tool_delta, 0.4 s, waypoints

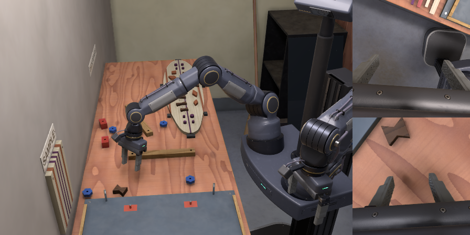R -202 1010 1217, -13 98 -16, -78 0 62, 60. L 327 771 755, 0 100 0, -32 0 95, 110. Base. Camera 1080, -1 54 84, 100 2 0

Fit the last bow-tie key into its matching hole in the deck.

R584475533508504467500 L500500500 B500500500
